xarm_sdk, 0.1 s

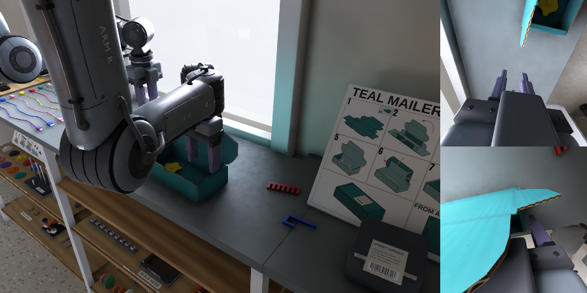R 371 -106 93, 0 0 -100, -7 -100 0, 64. L 451 181 140, 0 0 -100, -100 6 0, 30. Base. Camera -153 -593 565, 66 54 -52, 63 -78 -2
right.set_servo_cartesian([371.0, -106.1, 93.5, -180.0, -0.2, -4.0])
right.set_gripper_position(579)
left.set_servo_cartesian([450.9, 180.9, 140.1, -179.9, 0.2, -93.3])
left.set_gripper_position(270)
base.move(0.0, 0.0, 0.0)

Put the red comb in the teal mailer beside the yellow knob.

right.set_servo_cartesian([367.3, -157.7, 94.9, -180.2, 0.0, -8.9])
right.set_gripper_position(506)
left.set_servo_cartesian([451.0, 180.9, 140.1, -179.9, 0.2, -93.3])
